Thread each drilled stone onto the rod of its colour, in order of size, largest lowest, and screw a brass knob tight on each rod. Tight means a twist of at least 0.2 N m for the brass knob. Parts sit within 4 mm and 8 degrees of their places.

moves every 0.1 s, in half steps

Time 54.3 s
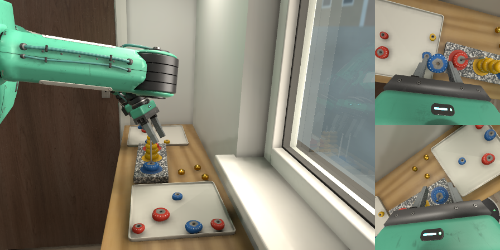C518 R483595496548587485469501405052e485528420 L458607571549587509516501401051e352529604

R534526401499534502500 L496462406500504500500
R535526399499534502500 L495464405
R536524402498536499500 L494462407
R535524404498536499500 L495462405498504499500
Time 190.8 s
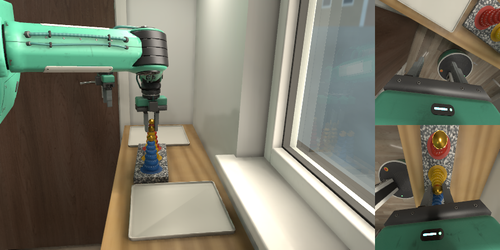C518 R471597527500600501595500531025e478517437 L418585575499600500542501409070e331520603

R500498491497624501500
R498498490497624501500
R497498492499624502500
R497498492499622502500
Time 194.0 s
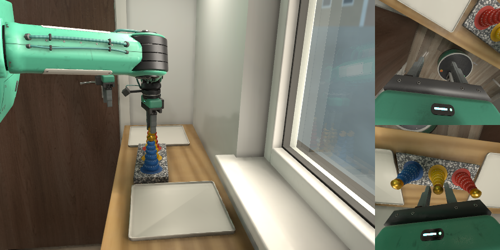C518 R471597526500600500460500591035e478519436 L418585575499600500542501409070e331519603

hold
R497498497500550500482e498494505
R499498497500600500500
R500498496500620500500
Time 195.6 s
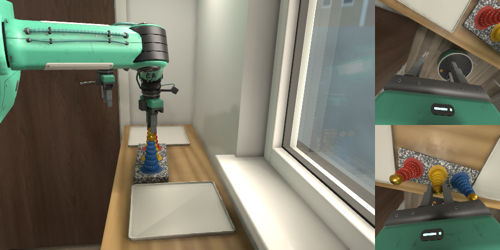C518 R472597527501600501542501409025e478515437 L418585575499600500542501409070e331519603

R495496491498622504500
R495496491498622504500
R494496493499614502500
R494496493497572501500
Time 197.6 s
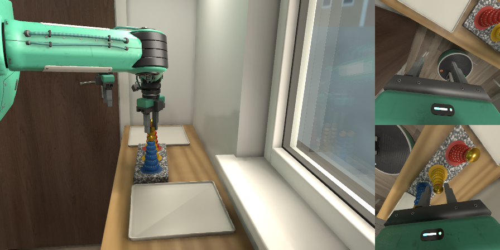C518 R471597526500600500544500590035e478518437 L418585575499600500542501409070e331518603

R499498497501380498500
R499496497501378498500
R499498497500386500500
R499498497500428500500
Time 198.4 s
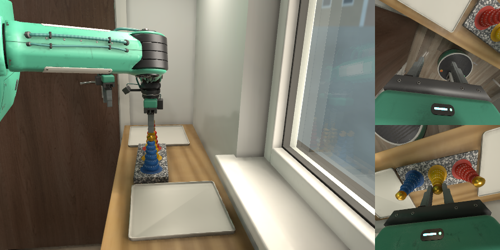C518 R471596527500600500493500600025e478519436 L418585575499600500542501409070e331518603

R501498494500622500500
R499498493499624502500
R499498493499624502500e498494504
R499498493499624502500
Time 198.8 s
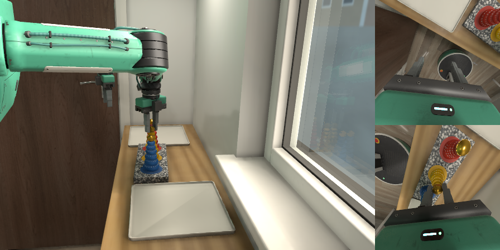C518 R471597527500600501580499560025e478518436 L418585575499600500542501409070e331519603

R499498493497624501500
R499498493497622501500
R499498493497622501500
R497498492497624501500
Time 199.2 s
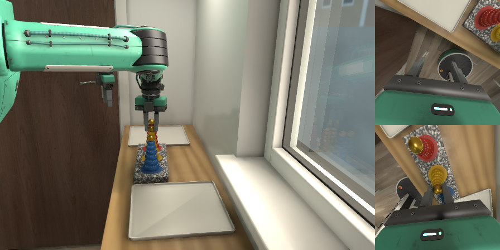C518 R472597527501600501597500477025e478517437 L418585575499600500542501409070e331519603

R497498492499624502500
R497498492499624502500
R497498492499624502500e497494507
R497498492499624502500
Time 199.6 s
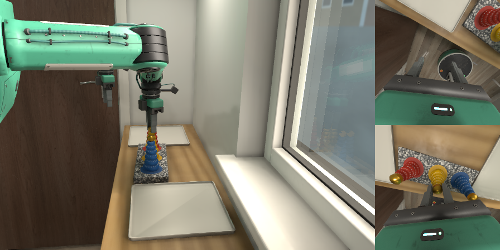C518 R472597527501600501542500409025e478516437 L418585575499600500542501409070e331519603

R497498492499624502500
R496498494499624502500
R496498494499614502500
R496498494499572502500
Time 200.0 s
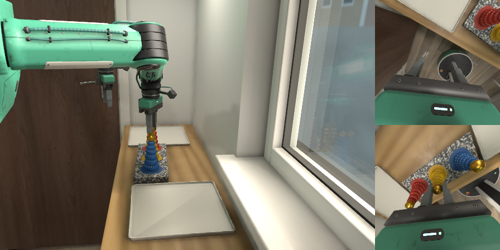C518 R472597527501600501462501407025e478514438 L418585575499600500542501409070e331519603

R496498494499530502500
hold
hold
R499498497500500500500
hold
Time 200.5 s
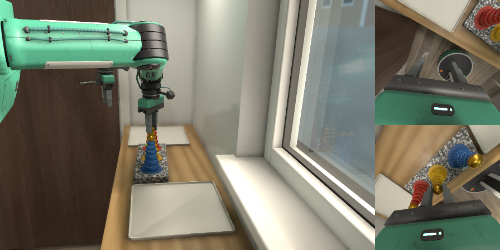C518 R472597527500600501457501410025e478514438 L418584575499600500542501409070e331519603

hold
hold
R498498495500450500510
R496498494500402500500
R496498494500380500500
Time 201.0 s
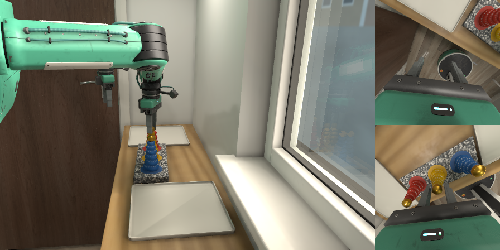C518 R471597527500600500490500401035e478515437 L418585575499600500542501409070e331519603

R497496497500378500500
R499496497501378498500
R498498499501378498500
R499498497500378500500
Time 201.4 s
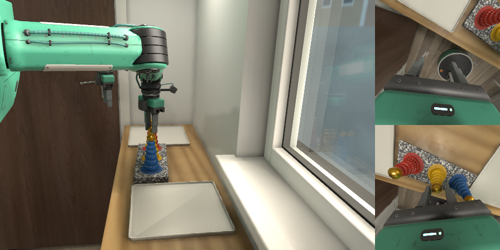C518 R471597526500600500571500429035e478516437 L418585575499600500542501409070e331519603

R499498497500378500500
R499498497502378501500
R497498497502378501500
R499498497503378499500
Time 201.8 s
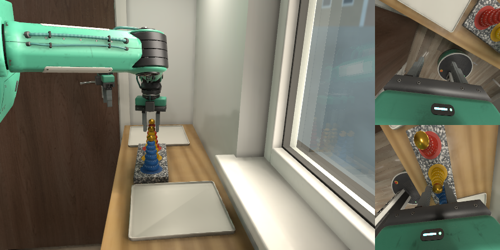C518 R471596526500600500599500511035e478518437 L418585575499600500542501409070e331519603

R499498497501378498500
R499498497501378498500
R498498499500378500500
R499498497500380500500
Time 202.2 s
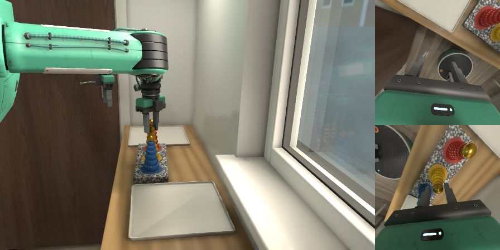C518 R471597526500600500563500578035e478519436 L418585575499600500542501409070e331519603

R499498497500380500500
R499498497502378501500
R497498497502386501500
R497498497501428498500
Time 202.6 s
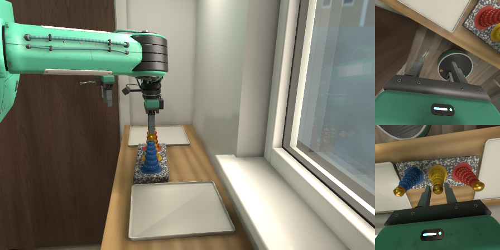C518 R471597526500600500471500596035e479520436 L418585575499600500542501409070e331519603

R499498497500482500482
R499498497500546500500
R500498496498594499500e497494507
R501498494498618499500
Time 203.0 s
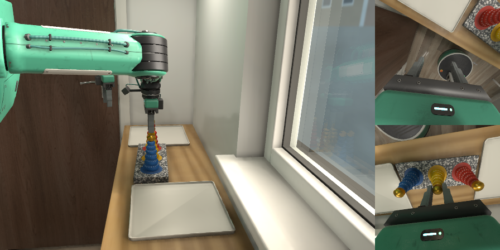C518 R471597527500600500482500598025e478519436 L417585575499600500542501409070e331519603

R501498494500622500500
R501498494500624500490
R501498494499624502500
R500498491499624502500
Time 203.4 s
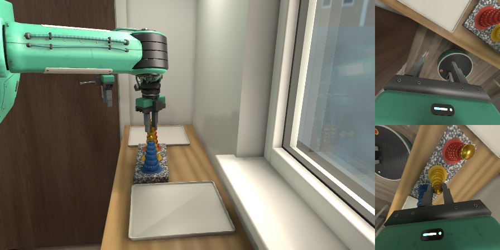C518 R471597527500600501572499569025e478519436 L418585575499600500542501409070e331519603

R500498491497624501500
R500498491497624501500
R498498490497624501500e496490509
R498498490497624501500e496492509
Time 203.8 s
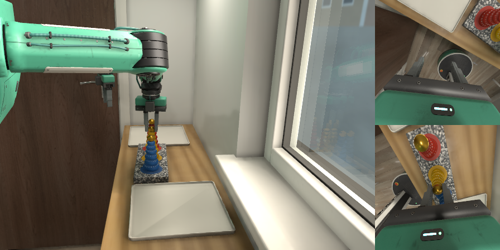C518 R471597527500600501600500498025e478517437 L418585575499600500542501409070e331519603

R498498490497624501500e496494509
R497498492497624501500e497498503
R498498495499624502500
R498498495499624502500
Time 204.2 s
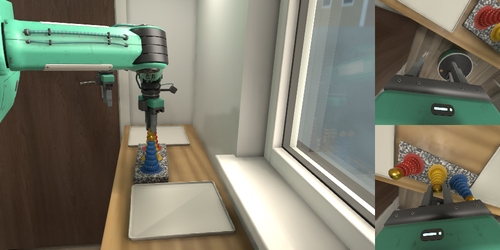C518 R471597527500600500552500415024e478516437 L418584575499600500542501409070e331519603

R500496496499624502500
R501496494499624502500
R501496494500616500500
R499496493498574499500
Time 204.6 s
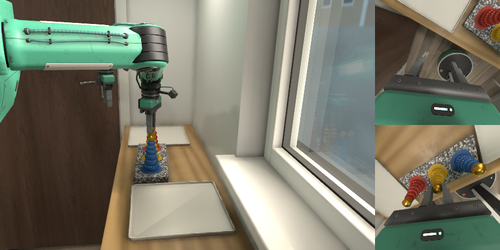C518 R471597527500600501469501405024e478515437 L418585575499600500542501409070e331519603

R499496493498520499511
R499496493500458500500
R498496495500410500500
R499498497500386500500
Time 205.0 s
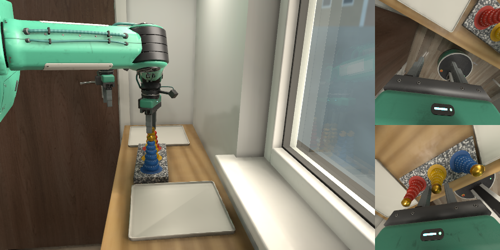C518 R471596526500600500489500401035e478515437 L418584575499600501542501409070e331519603

R500500500501380498500
R499498497501380498500
R497498497501380498500
R499498497500380500500
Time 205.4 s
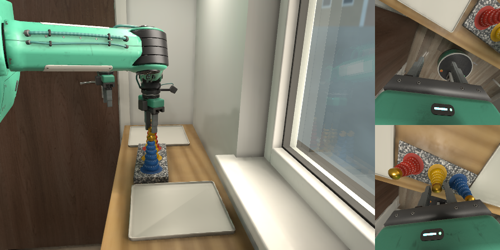C518 R471596526500600500570500428035e478517437 L418585575499600500542501409070e331519603

R499498497500380500500
R499498497500380500500
R499498497503380499500
R499498497503380499500
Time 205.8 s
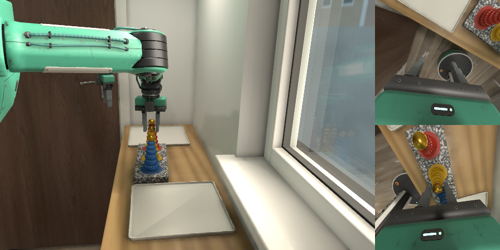C518 R471597526500600500600500508035e478518436 L418585575499600500542501409070e331519603

R499498497500380500500
R499498497500380500500
R498498499500388500500
R499498497500430500500
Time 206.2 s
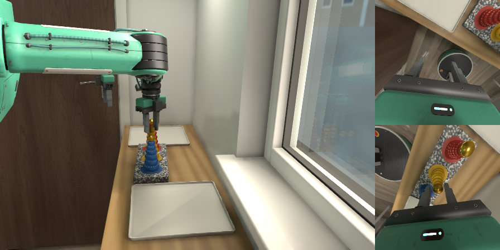C518 R471597527500600500560500580035e478519436 L418585575499600500542501409070e331519603

R497498497500482500482
R500498496500542500500e498496504
R499498497500584500500
R496498494500606500500
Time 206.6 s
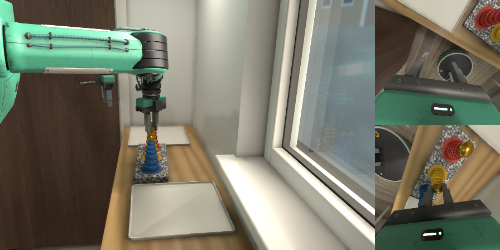C518 R471597527500600500567500574024e478518437 L418585575499600500542501409070e331519603

R498498495500610500500
R498498495500612500500
R498498495500612500490
R498498495499612502500
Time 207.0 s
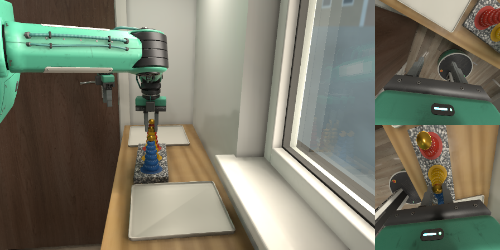C518 R471597527500600501600500494024e478518437 L418584575499600500542501409070e331519603

R498498495499612502500
R498498495499604502500
R498498495499590502500e497494507
R498496495499572502500
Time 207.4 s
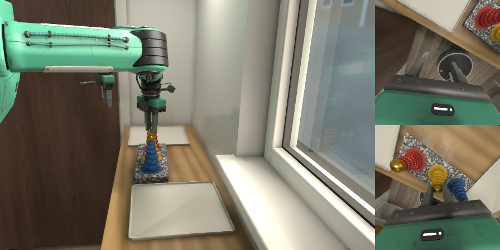C518 R471597527500600500575500434024e478517437 L418585575499600500542501409070e331519603

R498496495500556500500
R498496495500540500500
R498496495500528500500
R498496495500518500500
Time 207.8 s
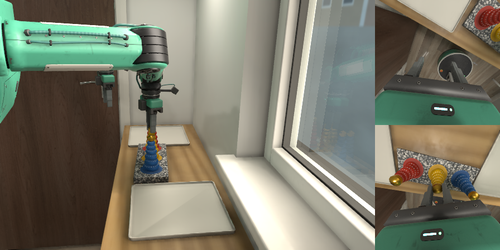C518 R471597527500600500548500412024e478516437 L418585575499600500542501409070e331519603

R498496495500512500500
R498496495500508500500
hold
hold
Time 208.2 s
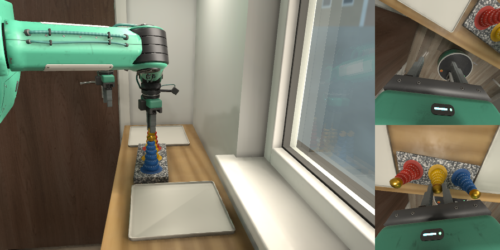C518 R471597527500600500542500409024e478516437 L418585575499600500542501409070e331519603

R498496495500550500500
R496496494499596502500
R496496494499616502500
R496496494499610502500
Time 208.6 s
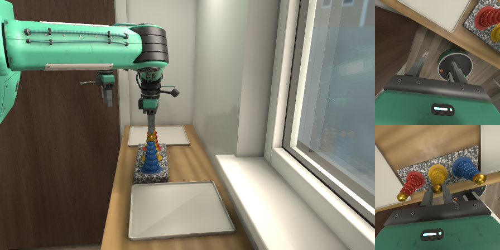C518 R471597527500600501501501400024e478515437 L418585575499600500542501409070e331519603

R496496494497576501500
R499496493498540499500
R499498493500518500500
hold
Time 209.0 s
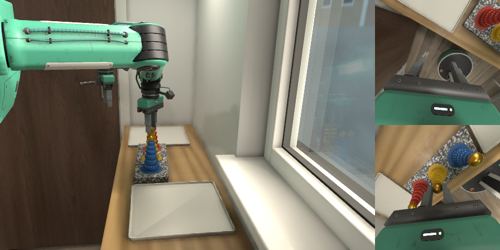C518 R471597527500600501457501410025e478515437 L418585575499600500542501409070e331519603

hold
hold
R499498497500500500500
hold
hold
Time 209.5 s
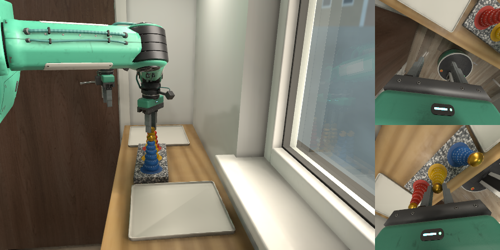C518 R471597527500600501456501410025e478515437 L418584575499600501542501409070e331519603

hold
R498498495500500500510
hold
R499496497
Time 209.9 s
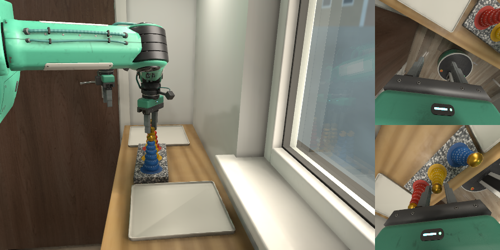C518 R471597527500600501456501410035e478515437 L418585575499600500542501409070e331519603

R499484497498502499500
R498468495
R486448487
R470436480500502500535
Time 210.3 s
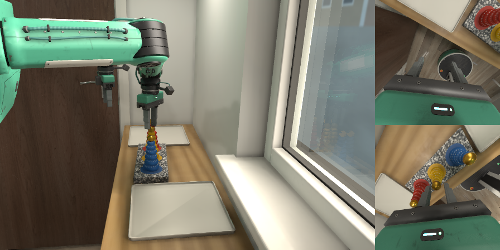C518 R470591526500600500456500410035e479511436 L418585575499600500542501409070e331519603

R446450469
R422476458500500500500
R414492452
R416496453
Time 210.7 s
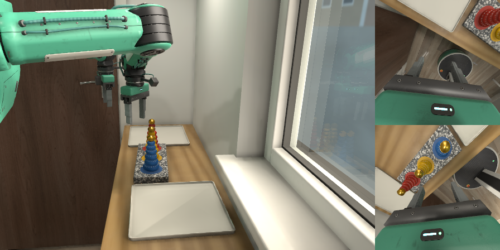C518 R458584519501600500455500411070e481504432 L418584575499600500542501409070e331519603

R425498457
R437498465
R451496471
R462496478
